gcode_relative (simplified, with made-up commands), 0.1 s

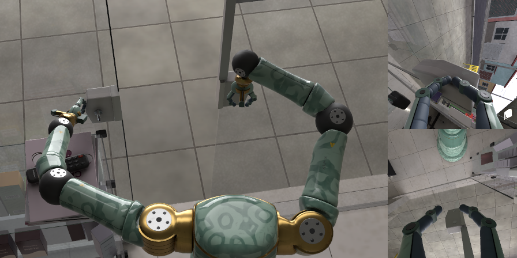R 412 -20 1270, 0 0 -100, 0 100 0, 23, tips 0 -19 97, 0 15 97. L 508 422 1104, 83 -21 -51, 49 -13 86, 0, tips 0 5 95, 0 -6 96. Camera -552 118 2676, 53 -1 -85, 2 -100 2

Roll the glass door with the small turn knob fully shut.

T1 G91 G1 X0.2 Y-0.3 Z-0.1 A0.0 B0.0 C0.0 S0.0
T1 M100 (thumb) 0.0 13.6 -3.9
T1 M100 (index) 0.0 -15.6 -9.0
T2 G91 G1 X1.1 Y-4.0 Z0.1 A-0.4 B-0.4 C-0.1 S7.2
T2 M100 (thumb) 0.0 1.0 0.2
T2 M100 (index) 0.0 -0.9 -0.7
